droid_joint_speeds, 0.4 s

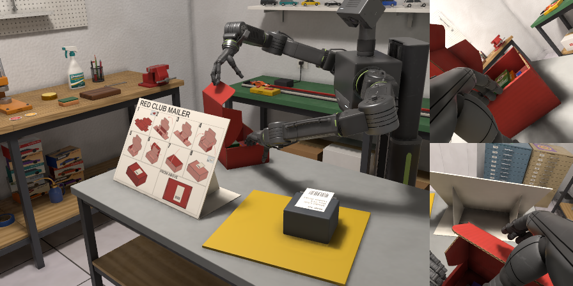R joints 109 13 -85 67 107 -63 40, 568 95 303, -28 40 -87, 89 45 -7, 81, tips 12 -11 103, 18 89 104, 4 90 105, -10 90 102, -23 87 86. L joints 98 76 -115 106 153 -36 -81, 476 232 71, 16 -39 -91, -33 84 -43, 70, tips 13 0 104, 18 -84 105, 3 -81 104, -10 -81 102, -23 -81 90. Torso joints 656. Base. Camera 615 1640 645, 1 -93 -36, -100 0 -4

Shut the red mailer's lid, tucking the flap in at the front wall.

[-0.14, -0.09, -0.09, -0.16, 0.02, 0.10, -0.13, 0.00, 0.000, 0.000, 0.000, 0.000, 0.000, 0.000, 0.000, 0.000, 0.000, 0.000, 0.000, 0.000, 0.000, 0.000, 0.000, -0.01, -0.01, 0.00, 0.00, 0.00, 0.01, 0.00, 0.14, 0.000, 0.000, 0.000, -0.001, 0.008, 0.000, 0.000, 0.001, 0.002, 0.000, 0.000, 0.000, 0.000, 0.000, 0.000, 0.001, 0.000, 0.000, 0.000]
